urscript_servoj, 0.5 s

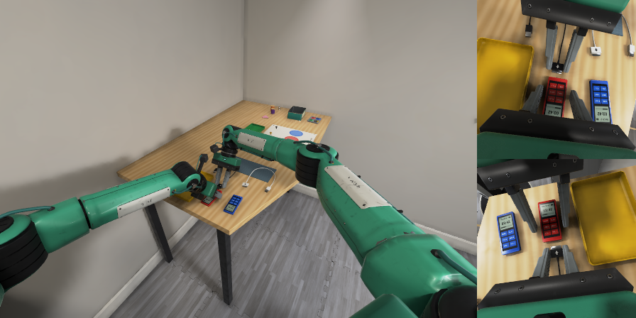R joints 80 25 -90 42 -65 91 -110, 735 -227 16, -30 41 -86, 81 58 0, 25. L joints 81 3 -96 70 -107 46 -161, 694 -179 17, 33 -47 -82, -81 -58 0, 53. Torso joints 561. Camera 138 -38 570, 75 -34 -57, -41 -91 0
servoj([1.4020, 0.4341, -1.5627, 0.7301, -1.1267, 1.5913, -1.9244]) # right
rq_move(198) # right
servoj([1.4096, 0.0505, -1.6827, 1.2191, -1.8719, 0.8091, -2.8161]) # left
rq_move(133) # left
set_torso([0.561])

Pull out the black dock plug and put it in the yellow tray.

servoj([1.4312, 0.4419, -1.5445, 0.7844, -1.1118, 1.5456, -1.7538]) # right
rq_move(254) # right
servoj([1.4737, 0.1606, -1.6673, 1.4007, -1.8734, 0.8635, -2.7465]) # left
rq_move(119) # left
